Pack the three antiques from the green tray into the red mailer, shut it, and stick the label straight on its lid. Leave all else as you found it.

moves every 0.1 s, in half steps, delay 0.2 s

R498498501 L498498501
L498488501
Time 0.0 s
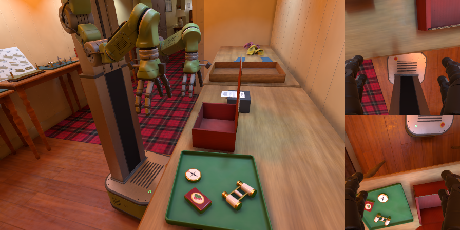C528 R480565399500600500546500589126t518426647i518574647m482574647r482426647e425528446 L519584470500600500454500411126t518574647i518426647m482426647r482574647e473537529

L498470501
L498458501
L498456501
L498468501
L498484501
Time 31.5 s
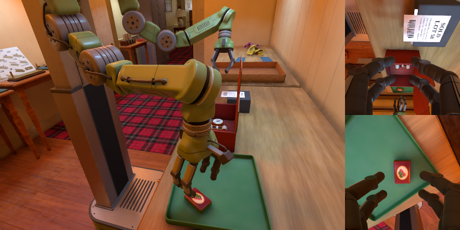C528 R509592334500600500423500437058t518463647i518537647m482537647r482463647e449527382 L557564477487590458595500470025t518521646i518480646m482480646r482520646e490528500

hold
R496516501
R496536501
R496552501
R496560501
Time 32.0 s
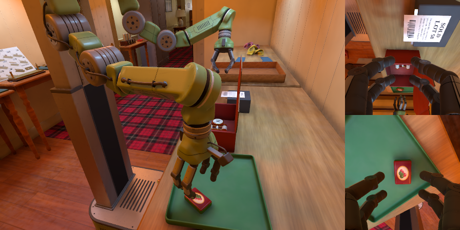C528 R509596334500600500423500437058t518463647i518537647m482537647r482463647e449528382 L557564477487590458595500470025t518521646i518480646m482480646r482520646e490528500

R496556501
R498542501
R498528501
R497518503
R497508503
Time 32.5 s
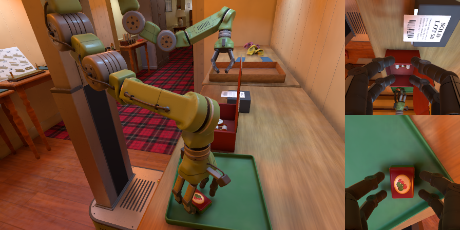C528 R509609334500600500423500437058t518463647i518537647m482537647r482463647e450531381 L557564477487590458595500470025t518521646i518480646m482480646r482520646e490528500

R498502501
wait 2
Rt500503500i500497500m500497500r500503500
R498498501t500505500i500495500m500495500r500505500
Rt500505500i500495500m500495500r500505500
Rt500505500i500495500m500495500r500505500
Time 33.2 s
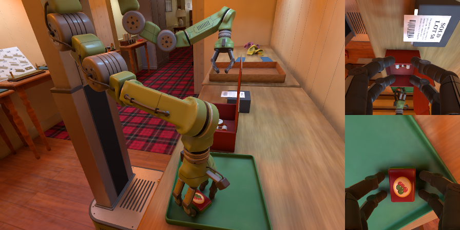C528 R509611334500600500423500437054t518465647i518535647m482535647r482465647e450531381 L557564477487590458595500470025t518521646i518480646m482480646r482520646e490528500

Rt500505500i500495500m500495500r500505500
Rt500505500i500495500m500495500r500505500
Rt500505500i500495500m500495500r500505500
Rt500501500i500499500m500499500r500501500
Rt500504499i500494499m500494499r500506499
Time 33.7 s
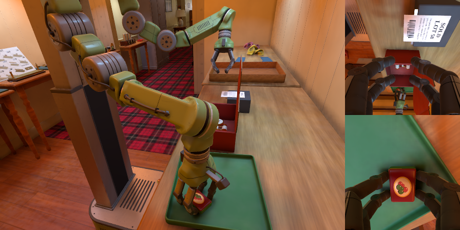C528 R509611334500600500423500437040t518472647i518528647m482528647r482472647e450531381 L557564477487590458595500470025t518521646i518480646m482480646r482520646e490528500

Rt500507498i500488497m500489497r500511497
Rt500510497i500485496m500485496r500515496
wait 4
R498496501
hold
hold
hold
R498484501
R498464501
R498430501
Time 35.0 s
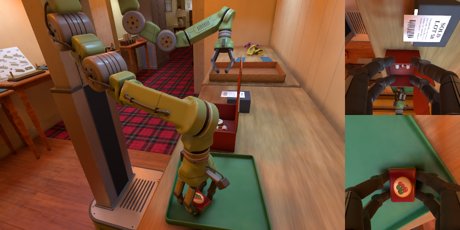C528 R509610334500600500423500437039t518473646i518528647m482528647r482472647e450531381 L557564477487590458595500470025t518521646i518480646m482480646r482520646e490528500

R502400506500504500500
R510396531500512500500
R521410560501524502500
R533446592501536502500
R542480613503546501500
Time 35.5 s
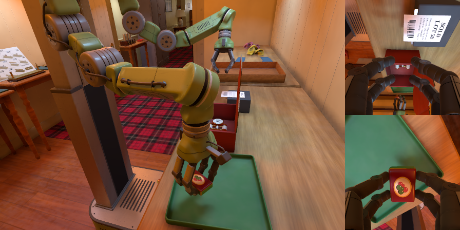C528 R510591336501600499420500440039t518473646i518528647m482528647r482472647e448528384 L556564477487590458595500470025t518521646i518480646m482480646r482520646e490528500

R545498622503548501500
R545500622502550499500
R543500623500550500500
R543498623500550500500
R542498621502548499500
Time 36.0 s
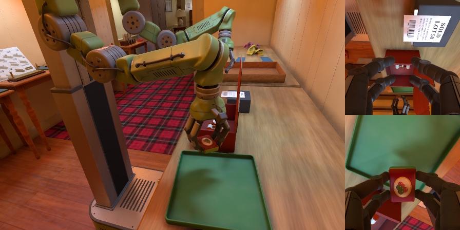C528 R522585368500600500402500481039t518473646i518528647m482528647r482472647e450529395 L557564477487590458595500470025t518521646i518480646m482480646r482520646e490528500

R543500618502548499500
R539516609502544499500
R534536594501538497500
R520566557501524497500
R505586522
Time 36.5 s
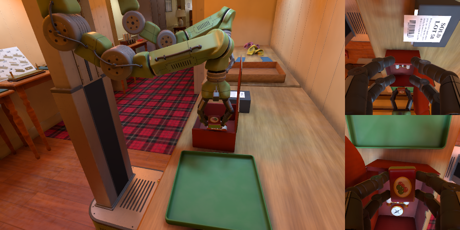C528 R533587399499600499403499523039t518473646i518528647m482528647r482472647e457531403 L557564477487590458595500470025t518521646i518480646m482480646r482520646e490528500

R497586503
R497572497
R497550497
R497530497
R497512499
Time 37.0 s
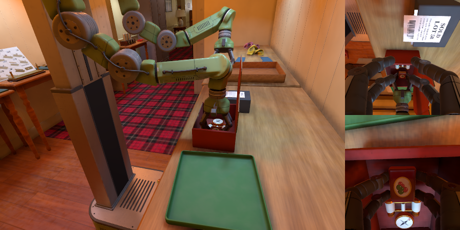C528 R535608405499600500405499531039t518473646i518528647m482528647r482472647e459534404 L557564477487590458595500470025t518521646i518480646m482480646r482520646e490528500

hold
hold
hold
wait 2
R499500496
hold
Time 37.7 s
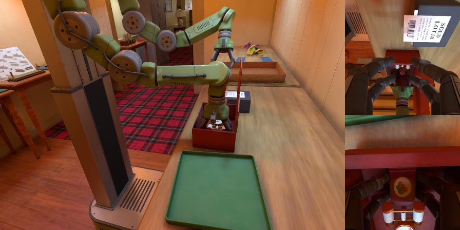C528 R535610405500600500405500530039t518473646i518528647m482528647r482472647e459534404 L557564477487590458595500470025t518521646i518480646m482480646r482520646e490528500

R497498499
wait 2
Rt500504499i500493498m500493498r500507498
Rt501500500i500499500m500499500r500501500
Rt500499500i500501500m500501500r500499500
Rt500499500i500502500m500502500r500499500
Rt500498500i500502500m500502500r500498500
Rt500497500i500503500m500503500r500497500
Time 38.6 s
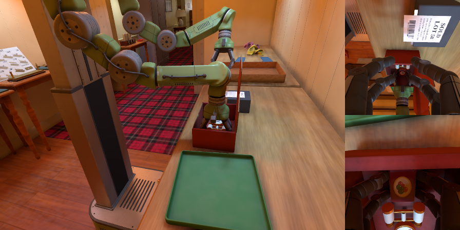C528 R535610404500600500405500530043t519471647i518530647m482529647r482471647e459534404 L557564477487590458595500470025t518521646i518480646m482480646r482520646e490528500

Rt500497500i500503500m500503500r500497500
hold
Ri500501500
Rt500499500
R497492499
R497478499
R497452499
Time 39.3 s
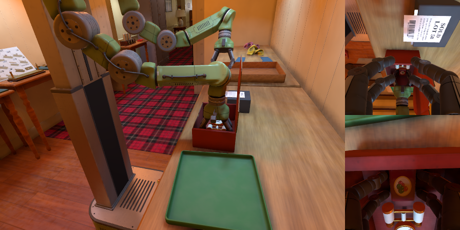C528 R535610404500600500405500530050t519467647i518533647m482533647r482468647e459534404 L557564477487590458595500470025t518521646i518480646m482480646r482520646e490528500

R498424501
R495404497
R491396490
R483406478
R473426467
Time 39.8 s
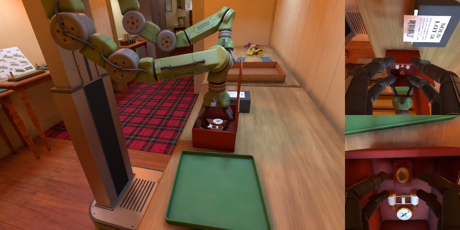C528 R535592404501600500405501530050t519467647i518533647m482533647r482468647e457531404 L557564477487590458595500470025t518521646i518480646m482480646r482520646e490528500

R473450467
R484478482
hold
hold
hold
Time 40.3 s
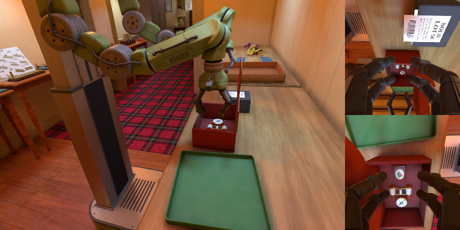C528 R530578398500600500405500530050t519467647i518533647m482533647r482468647e454529402 L556564477487590458595500470025t518521646i518480646m482480646r482520646e490528500

hold
R492478482508500498500t500503500i500497500m500497500r500503500 L494484494
R486454461515500495500t500508500i500491500m500491500r500509500 L493470485500502500500
R480428437523500493500t500503500i500498500m500498500r500502500 L493458471
R479412421531500490500t500505499i500492498m500493498r500508498 L500452460500502500500
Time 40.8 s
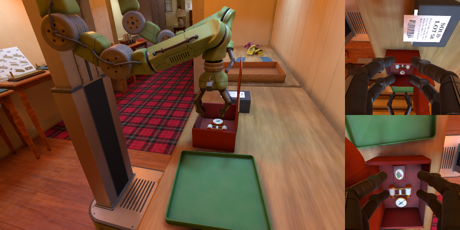C528 R530576396501600504405500530047t519469647i518532647m482532647r482469647e453528400 L557562477487590458595500470025t518521646i518480646m482480646r482520646e490525500

R489410411534500489500t500502500i500497500m500497500r500503500e503478470 L512462450e520466483
R509424413536498489500t500504500i500495500m500496500r500505500e513490467 L526480444500502500500e529474480
R553462427535498491500t500504501i500496501m500497501r500503501e523486461 L536496442e537484478
R588500445530498495500t500501500i500499500m500499500r500501500e578448434 L542508447e542492479
R580512467516498499500t500504499i500493498m500493498r500507498 L544510459
